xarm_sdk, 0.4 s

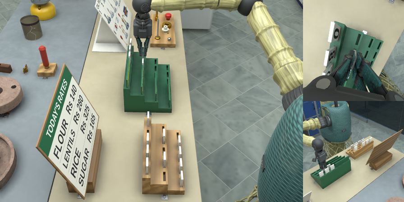R 742 -469 166, -1 0 -100, -98 -20 1, 6. Camera 459 763 1027, 14 -72 -68, -98 -21 2
arm.set_servo_cartesian([741.6, -468.5, 165.8, 179.6, -0.1, -78.3])
arm.set_gripper_position(48)

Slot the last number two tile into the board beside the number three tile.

arm.set_servo_cartesian([741.4, -468.1, 161.5, 179.6, 0.0, -78.3])
arm.set_gripper_position(4)
